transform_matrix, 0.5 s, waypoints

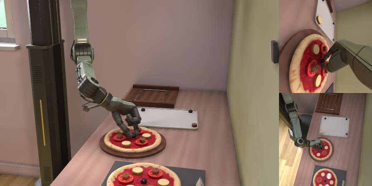R 468 -494 846, 49 -35 -79, 58 82 0, 3, tips 19 41 149, 21 75 150, 8 52 85, -13 49 76. Camera 703 -1716 1404, -16 94 -30, 99 17 0
matrix: -0.649 0.578 0.495 0.468 0.456 0.816 -0.355 -0.494 -0.609 -0.005 -0.793 0.846; gripper: 0.003; thumb: 0.019 0.041 0.149; index: 0.021 0.075 0.150; middle: 0.008 0.052 0.085; ring: -0.013 0.049 0.076

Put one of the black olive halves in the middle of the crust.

matrix: -0.649 0.578 0.494 0.468 0.456 0.816 -0.356 -0.494 -0.609 -0.006 -0.793 0.840; gripper: 0.000; thumb: 0.020 0.044 0.148; index: 0.021 0.072 0.149
